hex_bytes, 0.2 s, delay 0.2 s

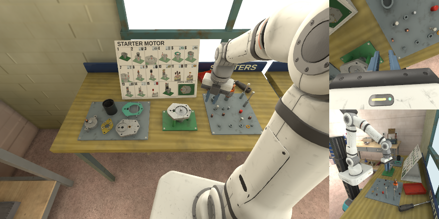R 206 488 434, -1 100 0, 91 1 -41, 22. Camera 605, 0 79 61, 100 0 0

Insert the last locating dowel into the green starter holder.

95491F89581B8079C6CCC
